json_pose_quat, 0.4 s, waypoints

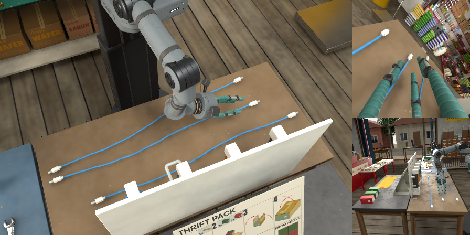R 498 195 56, 18 89 -42, 6 42 91, 49. Base. Camera 987 -415 1201, -42 28 -86, 53 85 1
{"arm": {"position": [0.498, 0.195, 0.056], "rotation": [0.058, 0.074, 0.839, 0.536], "gripper": 0.049}, "base": [0.000, 0.000, 0.000]}

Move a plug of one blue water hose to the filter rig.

{"arm": {"position": [0.511, 0.265, 0.036], "rotation": [0.049, 0.060, 0.840, 0.537], "gripper": 0.033}}
